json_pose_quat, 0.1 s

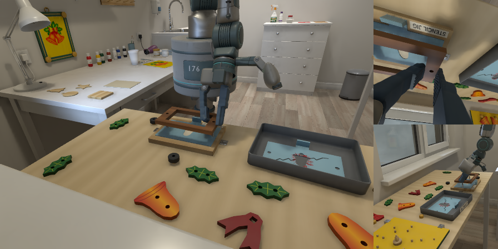R 591 144 68, 54 -3 -84, 16 98 7, 25. Base. Camera 1124 206 340, -85 -24 -47, -25 97 -3
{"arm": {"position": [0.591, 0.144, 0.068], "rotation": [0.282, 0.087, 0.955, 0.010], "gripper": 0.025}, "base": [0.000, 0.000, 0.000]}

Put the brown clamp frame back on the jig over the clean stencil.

{"arm": {"position": [0.591, 0.144, 0.066], "rotation": [0.282, 0.083, 0.956, 0.011], "gripper": 0.000}}
